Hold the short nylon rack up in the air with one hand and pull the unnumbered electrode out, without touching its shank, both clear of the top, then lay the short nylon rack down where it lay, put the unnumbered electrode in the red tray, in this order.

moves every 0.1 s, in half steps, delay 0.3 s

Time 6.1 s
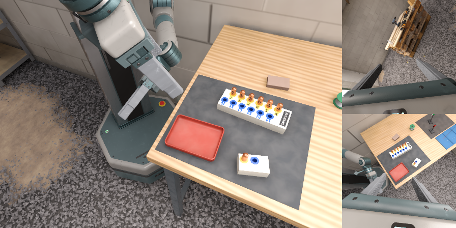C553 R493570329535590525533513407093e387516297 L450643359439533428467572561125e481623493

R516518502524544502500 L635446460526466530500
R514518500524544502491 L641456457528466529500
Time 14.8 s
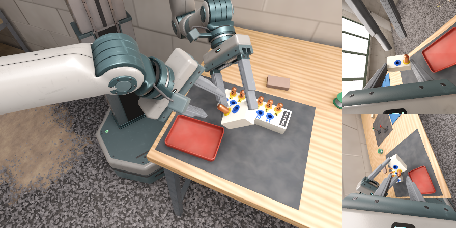C553 R517601334559575530436566460052e394541299 L534612334515550415446576535080e506626459

R542552521499500499496
R538546519
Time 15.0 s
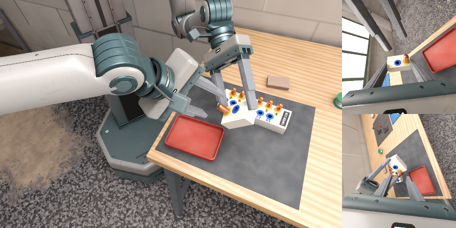C553 R518602335559575530437566460038e394541299 L534612334515550415446576535080e506626459

R529536516
R517522512
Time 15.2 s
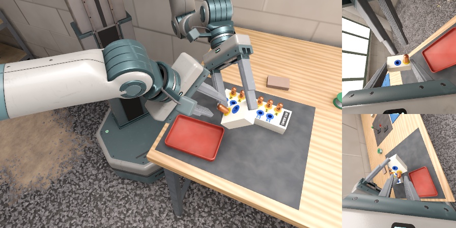C553 R521606336559575530437566460032e397544300 L534612334515550415446576535080e505626459

hold
hold
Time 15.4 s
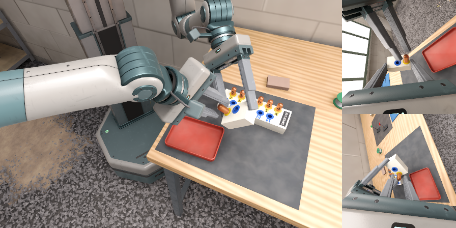C553 R524610337559575530437566459032e401547301 L534612334515550415446576535080e505626459

R501498501500500500468
hold
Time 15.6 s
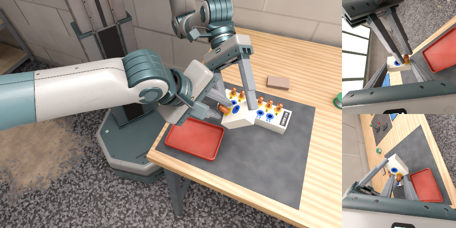C553 R525612338559575530437566459032e403548302 L534612334515550415446576535080e505626459

R500498503
hold
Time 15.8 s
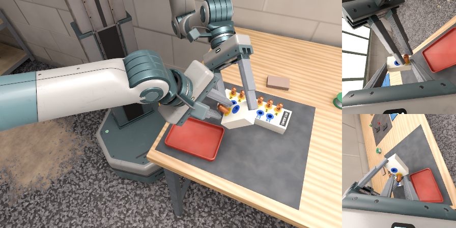C553 R525612338560575530437566459032e403549302 L534612334515550415446576535080e505626459

hold
hold
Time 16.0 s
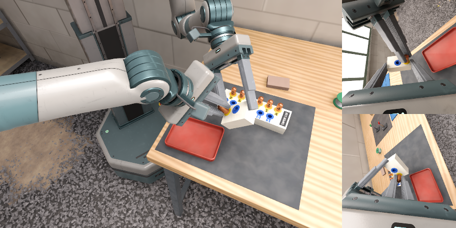C553 R525612338559575530437566459015e403549302 L534612334515550415446576535080e505626459

R493494504
R486488505
R481484507
R476480509
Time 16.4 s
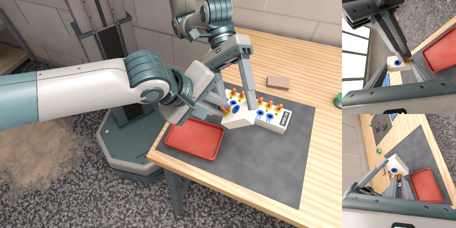C553 R525612339559575530437566459014e403549302 L534612334515550415446576535080e505626459

R469474511
R460466513501498499500
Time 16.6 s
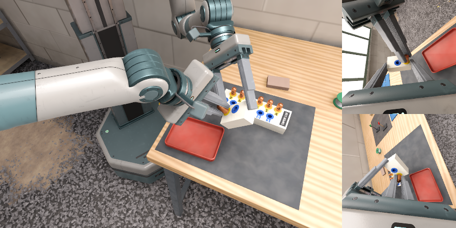C553 R525612339559575529437566460014e403549302 L534611334514550414446576536080e505626459

R460466510
R463470510
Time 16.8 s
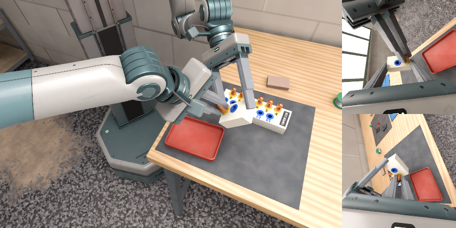C553 R524611339560575529437566460014e402548301 L534611334514550415446576536080e505626459

R473478509
hold
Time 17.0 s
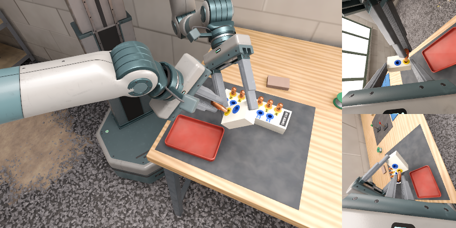C553 R520608340560575530437566460014e399547301 L534612334515550415446576535080e506626459

hold
hold
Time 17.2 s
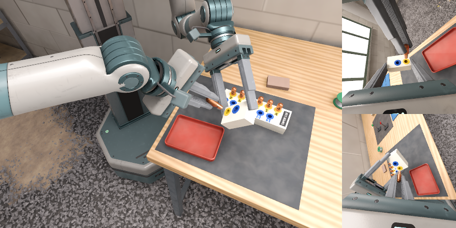C553 R517606340560574530437567460014e396546300 L534612334515550415446576535080e506626459

hold
R497502503494496497500e501494499 L503502497501498507500
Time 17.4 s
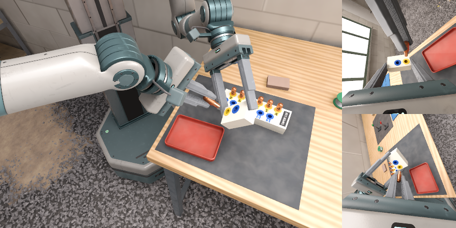C553 R516605341560574530437567460014e394545300 L534612334515550415446576535080e506626459

R494506503487490493500 L506508492501494516500
R491514503479482490500 L513518485501492527500
R489520500472476485500 L516526479502488534500
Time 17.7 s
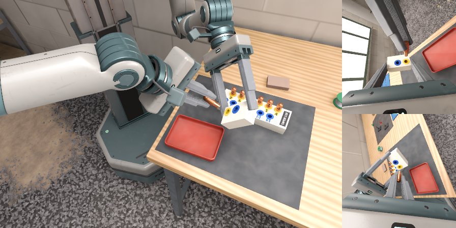C553 R516605341560574530437567460014e394545300 L534612334515550415446576535080e506626459

R487524501468474484500 L520530475503486541500
R486528500464472482500 L522532474503486544500e498494455
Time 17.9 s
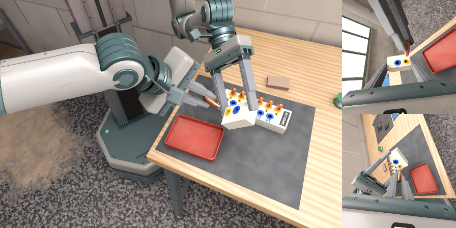C553 R516605341560574529439566457014e394544300 L535612333514551415443575535080e505626458

R484528501464472482500 L521534472504486545500e501492455
R486530502464470482500 L523536472504486545500
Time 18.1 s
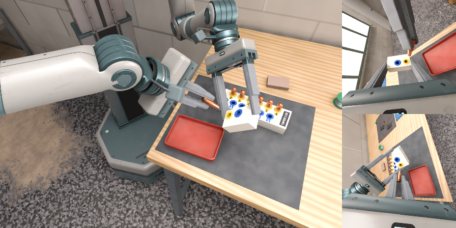C553 R515607341561574528444565449014e393545300 L536614332512552415436569534080e505626456

R487532504464470482500 L523536472503486547500
R487534501464470482500 L522538474503486547500
